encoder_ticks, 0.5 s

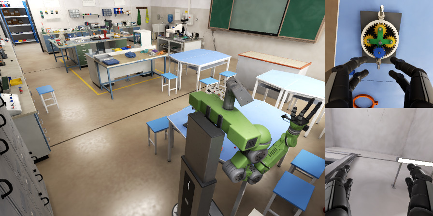R joints 5 -32 80 97 -4 47 -9, 325 -238 763, -9 -8 99, -99 -8 -9, 126, tips 18 -74 147, 18 74 147, -18 74 147, -18 -74 147. L joints 64 2 68 35 131 132 -94, 292 634 117, 0 1 -100, 95 31 0, 51, tips 18 33 147, 18 -33 146, -18 -33 146, -18 33 146. Torso joints 688. Base. Camera -676 -690 1233, 33 79 -51, 92 -39 0
2100,1682,2960,3146,2001,2583,1941,126,18,-74,147,18,74,147,-18,74,147,-18,-74,147,2777,2076,2820,2444,3543,3551,973,51,18,33,147,18,-33,146,-18,-33,146,-18,33,146,688,0,0,2048

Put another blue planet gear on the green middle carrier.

2099,1683,2960,3145,2000,2583,1941,126,18,-74,147,18,74,147,-18,74,147,-18,-74,147,2787,1885,2950,2577,3431,3704,1219,51,18,34,147,18,-34,146,-18,-33,146,-18,33,146,688,0,0,2048
